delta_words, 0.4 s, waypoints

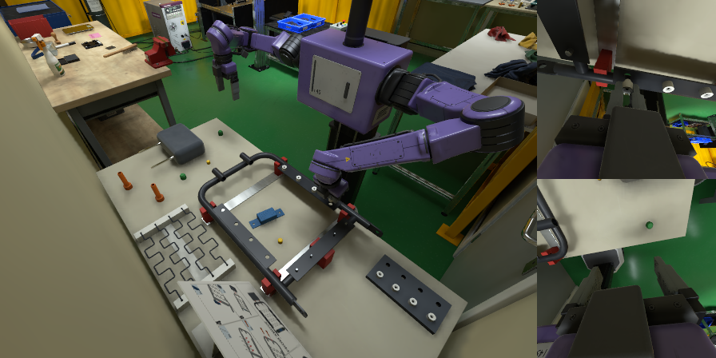R -175 497 965, 0 100 0, -66 0 75, 94. L 201 644 528, 28 93 25, -66 0 75, 16. Base. Camera 750, -1 73 69, 100 2 0

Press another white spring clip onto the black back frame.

R right 0 L down 21 away 1 tipaway 0 close 16 B500500500
